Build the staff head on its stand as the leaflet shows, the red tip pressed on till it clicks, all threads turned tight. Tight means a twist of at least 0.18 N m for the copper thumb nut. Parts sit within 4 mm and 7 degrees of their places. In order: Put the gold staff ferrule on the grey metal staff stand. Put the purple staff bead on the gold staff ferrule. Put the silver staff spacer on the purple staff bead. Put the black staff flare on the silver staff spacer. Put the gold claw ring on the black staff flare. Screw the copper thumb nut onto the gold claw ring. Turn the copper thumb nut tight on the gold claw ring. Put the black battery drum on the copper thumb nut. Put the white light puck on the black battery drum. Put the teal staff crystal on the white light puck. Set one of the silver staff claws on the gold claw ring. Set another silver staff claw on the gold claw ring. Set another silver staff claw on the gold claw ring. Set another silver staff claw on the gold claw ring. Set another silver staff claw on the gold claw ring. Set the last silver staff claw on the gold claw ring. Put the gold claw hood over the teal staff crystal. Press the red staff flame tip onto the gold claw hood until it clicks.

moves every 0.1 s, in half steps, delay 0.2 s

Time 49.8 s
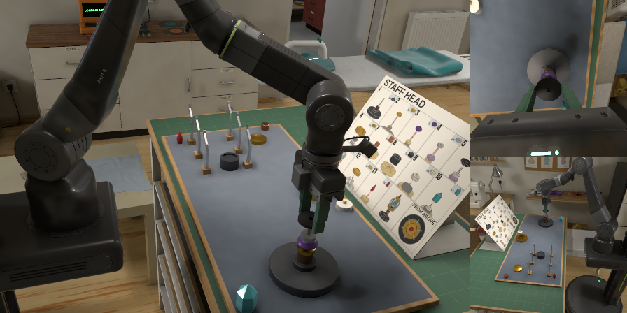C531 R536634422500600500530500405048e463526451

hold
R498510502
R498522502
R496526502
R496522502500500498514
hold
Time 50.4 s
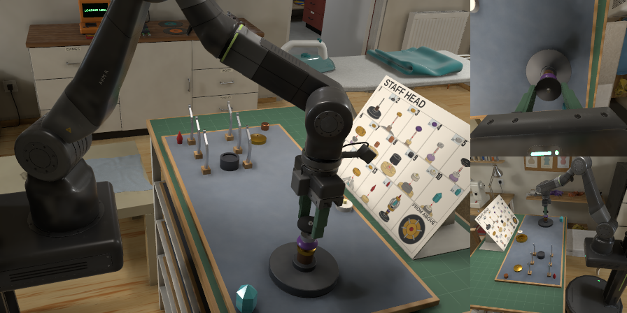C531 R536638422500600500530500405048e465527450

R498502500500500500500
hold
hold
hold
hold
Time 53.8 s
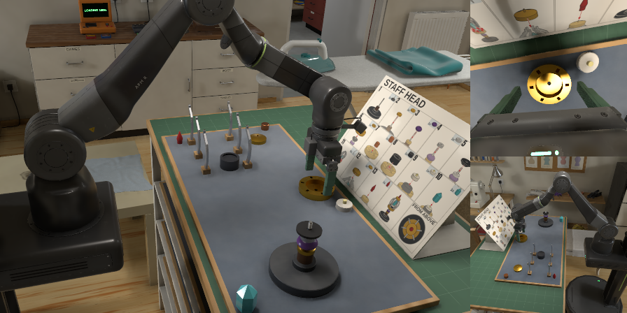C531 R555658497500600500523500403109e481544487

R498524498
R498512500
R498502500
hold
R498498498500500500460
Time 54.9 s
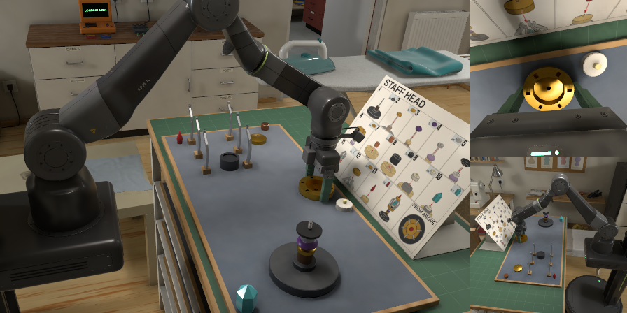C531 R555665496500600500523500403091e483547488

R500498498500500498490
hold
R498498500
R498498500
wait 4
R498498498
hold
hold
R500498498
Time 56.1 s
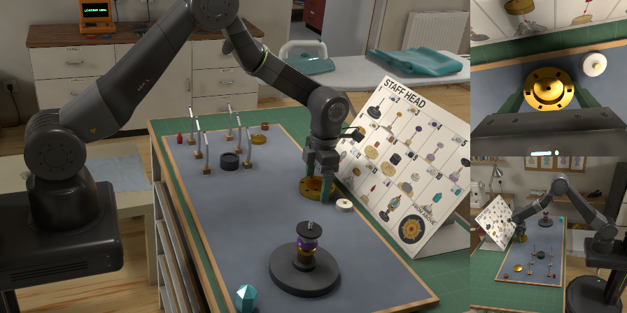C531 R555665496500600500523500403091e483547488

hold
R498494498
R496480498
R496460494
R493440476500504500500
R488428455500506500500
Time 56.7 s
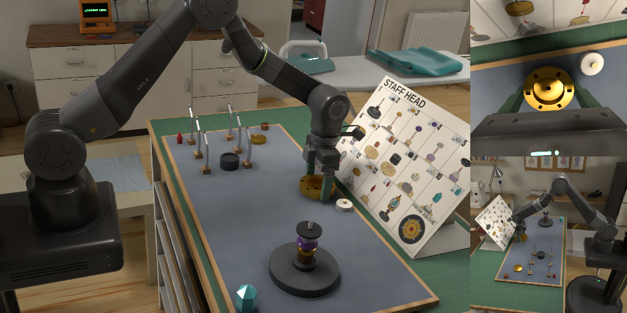C531 R555661496501600500523500403091e481545487

R483432433500510500500
R478444419500512502500
R477454411500514502500
R475458407500514500500
R475458405500514500500
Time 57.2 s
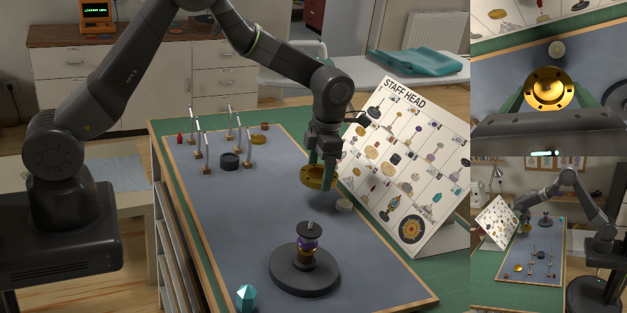C531 R551646480500600500515500401091e475536479

R475458405500514500500
R475460407500514500500
R475460407498514500500
R477458407498514500500
R477460407500514500500
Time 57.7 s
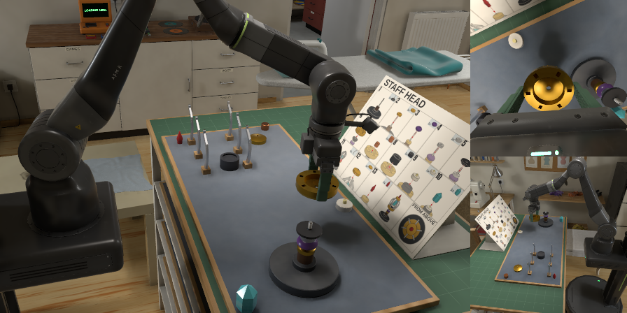C531 R544635455500600501502501400091e467528466

R475462407500514500500
R475466409498514502500
R478480419498512502500
R481500435500510500500
R488518459500506500500
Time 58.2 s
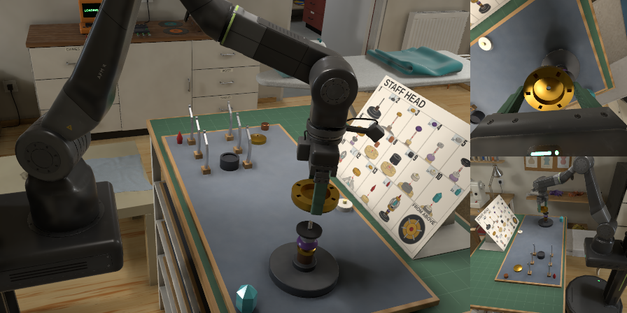C531 R538626430500600500489500401091e460524455

R493526480498504500500
R496518494
hold
hold
hold
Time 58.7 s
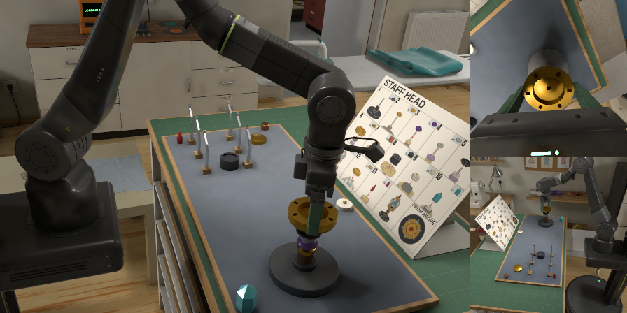C531 R536630422500600500485500401091e462525451

hold
hold
R496498504
hold
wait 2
R498498500
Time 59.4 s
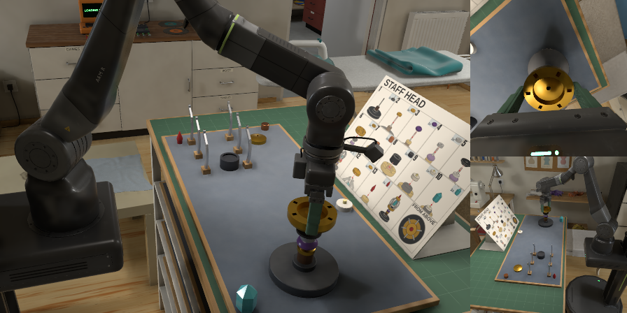C531 R536630422500600500485500401091e461525451

R498502500
R498506502
R498508502
R496508502
R496506500
R496506500
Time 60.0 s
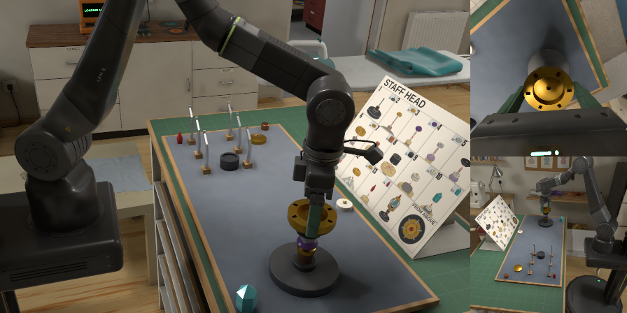C531 R536632422500600500485500401091e462525451

R498506502
R498504502
hold
hold
hold
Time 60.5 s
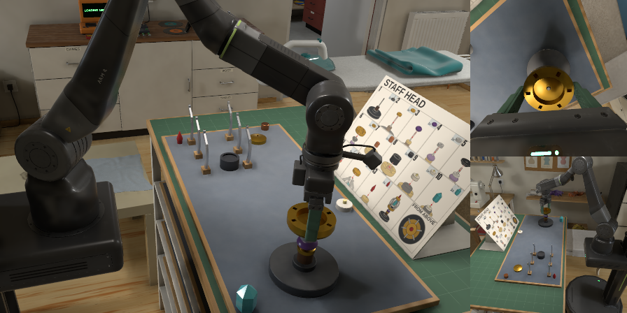C531 R536634422500600500485500401091e463526451

R498508502
R498516502500500500513
R496512500
R496502500
hold
hold
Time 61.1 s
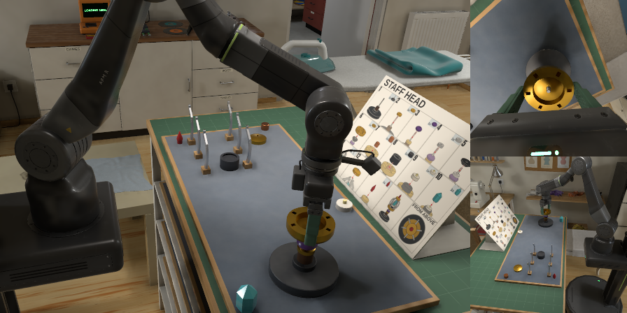C531 R536637422500600500485500401091e464527450

hold
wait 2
R498478504
R497456510500498498500
R495442528500494498500
R493444550500492500460
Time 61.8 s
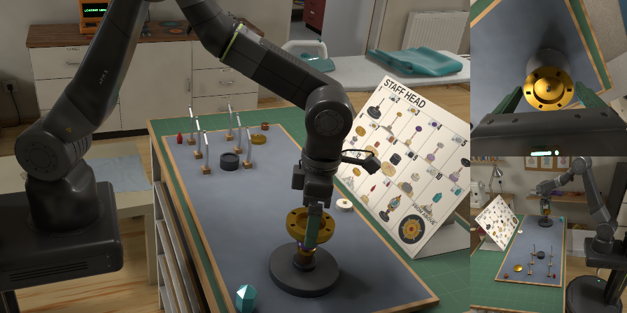C531 R536634423500600500485500401104e462525451

R494466578500486500460
R491492598500482500460
R490510608500480500460
R490518612500480500476
R490522612502480500500
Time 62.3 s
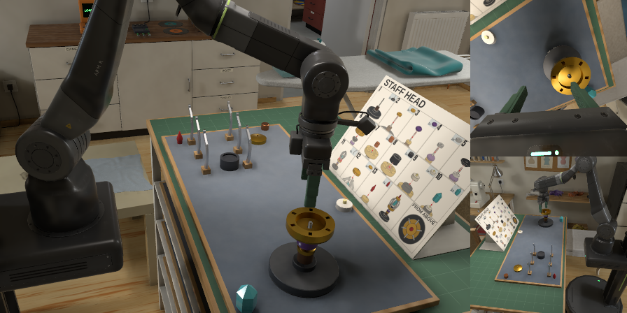C531 R535626441500600500497500400065e456521460

R490522610502480500500
R490522610500480500500
R490522610500480500500
R490522610502478500500
R490522610502478500500
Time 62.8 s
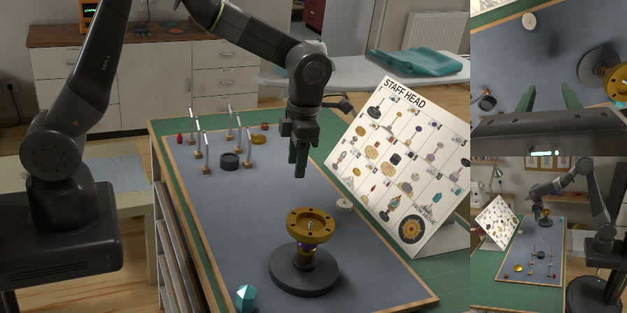C531 R534631468500600499513499401050e456522470

R490522610502480500500
R490522610500480500500
R490522610500480500500
R490522610502480500500
R490522608502480500500
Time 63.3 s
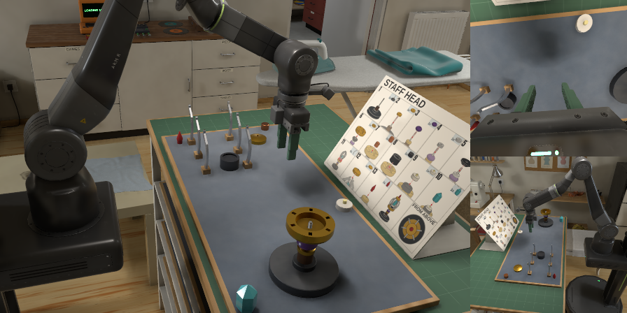C531 R532638497500600499532499405050e458525483

R490520608502480500500
R492520610502480498500
R492522608502480498500
R490522608500480500500
R490522608500480500500
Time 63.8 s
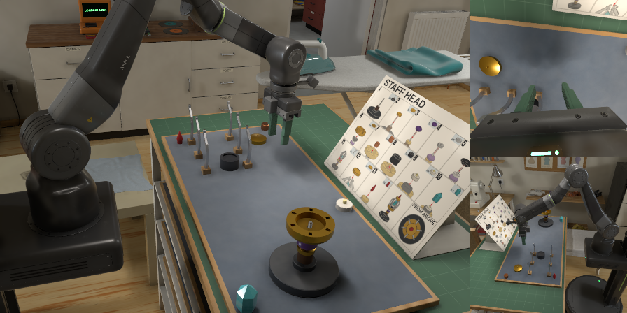C531 R530644530500600500551500414050e460533501

R490522608502478500500
R492522608502478500500
R492522608502480500500
R490522608502480500500
R491522602502482500500
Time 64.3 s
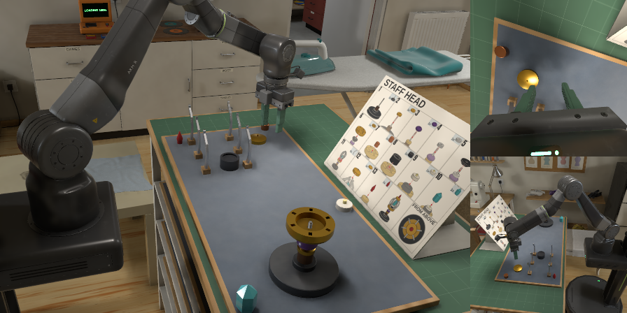C531 R528651559500600499567500426050e462545518

R493522594500482500500
R494522570500486498500
R496520544502492498500
R497510518
hold
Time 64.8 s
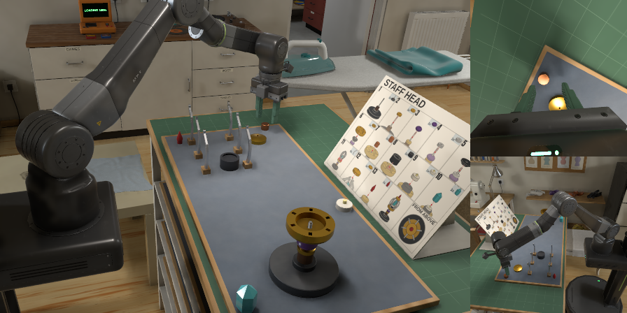C531 R527657584500600499577499437050e462558531

hold
hold
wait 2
R500496494
hold
hold
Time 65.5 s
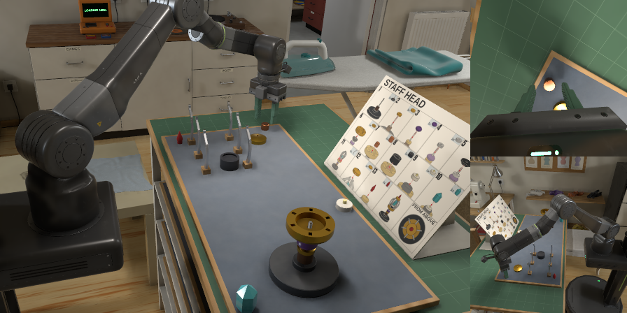C531 R527658585500600500578500437050e463559531

hold
R500510498
R500520498
R500522498
R500516500
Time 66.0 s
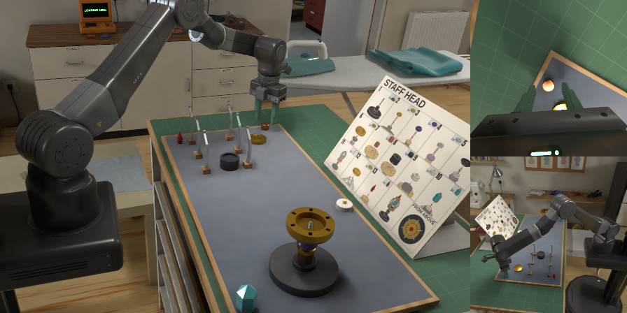C531 R527660585500600500578500437050e463560531

R498510498
hold
hold
R500496498500498500460
R500498498500498500460
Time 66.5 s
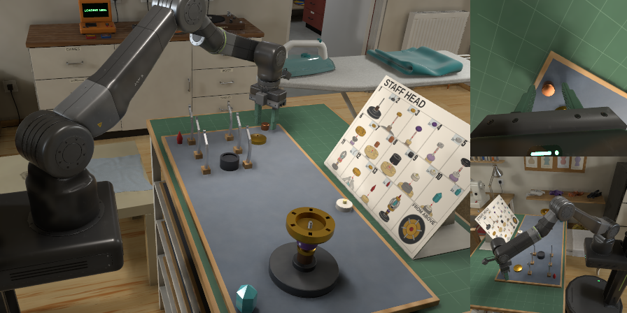C531 R527663585500600500578500437050e464561532

R498498498500500500460
R498498498500502500460
R498498498500500500475
hold
hold
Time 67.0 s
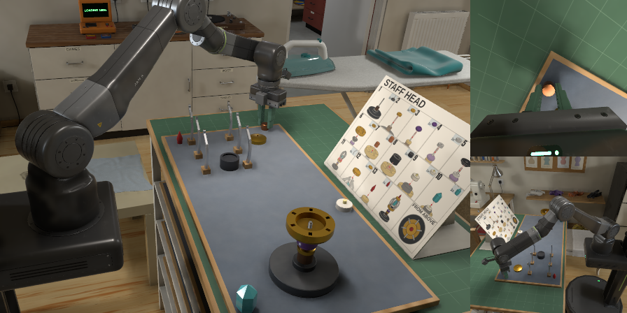C531 R527663585500600500578500437025e464561532

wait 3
R501480490500498500500
R501462476500494500500
R503454446500484500500
R504460418500474500500
R505466400500468500500
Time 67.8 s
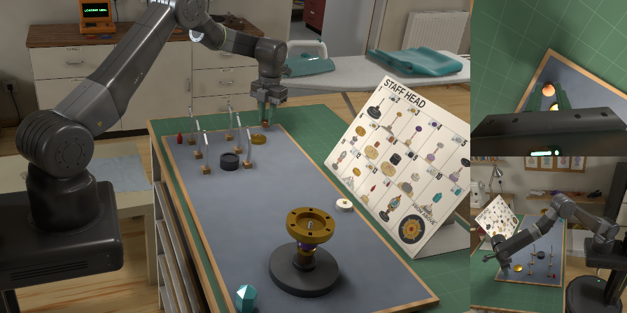C531 R527658582500600500580500440025e463558530

R506472392500464500500
R506474390500464500500
R506474390498464500500
R506474390498464500500
R506474390500464500500
